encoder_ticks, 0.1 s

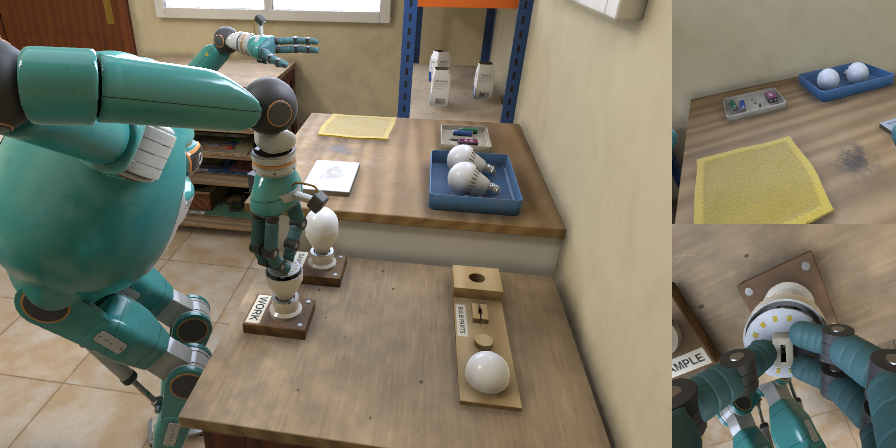R joints 88 140 -62 132 -60 74 -29, 302 -433 121, 3 4 -100, -69 -72 -5, 7, tips 0 -13 146, 12 11 146, -12 11 146. L joints 14 63 50 138 -80 46 -104, 442 275 285, 75 -66 -7, -66 -73 -15, 126, tips 0 75 145, 12 -74 147, -12 -74 147. Torso joints 356. Base. Camera 235 -1091 538, 19 86 -48, 98 -22 0
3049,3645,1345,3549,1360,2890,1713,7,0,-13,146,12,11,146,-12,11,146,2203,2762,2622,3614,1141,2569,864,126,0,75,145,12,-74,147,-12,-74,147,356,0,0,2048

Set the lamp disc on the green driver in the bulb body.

3046,3643,1339,3552,1355,2881,1713,0,0,-4,142,12,5,145,-12,4,144,2203,2762,2622,3614,1140,2569,864,126,0,75,145,12,-74,147,-12,-74,147,356,0,0,2048
